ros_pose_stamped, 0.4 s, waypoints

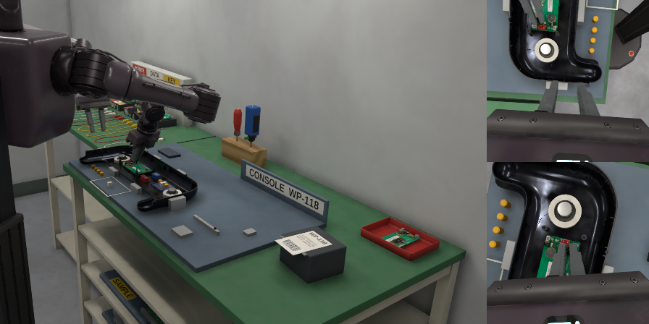R 487 -108 50, 13 40 -91, 95 -30 0, 6. L 509 53 131, -20 -28 -94, -81 59 0, 30. Base. Camera -1024 -943 664, 90 26 -34, 29 -95 4
right_pose: {position: {x: 0.4867, y: -0.1081, z: 0.0504}, orientation: {x: -0.788, y: -0.577, z: -0.175, w: 0.127}}
right_gripper: {position: 0.0055}
left_pose: {position: {x: 0.5088, y: 0.0532, z: 0.1307}, orientation: {x: 0.446, y: -0.878, z: 0.079, w: 0.156}}
left_gripper: {position: 0.0304}
base: {forward: 0.0000, left: 0.0000, turn_left: 0.000}

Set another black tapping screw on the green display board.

right_pose: {position: {x: 0.4865, y: -0.1082, z: 0.0456}, orientation: {x: -0.788, y: -0.577, z: -0.175, w: 0.127}}
right_gripper: {position: 0.0208}
left_pose: {position: {x: 0.5086, y: 0.0530, z: 0.1308}, orientation: {x: 0.446, y: -0.878, z: 0.079, w: 0.156}}
base: {forward: -0.0001, left: -0.0002, turn_left: 0.000}
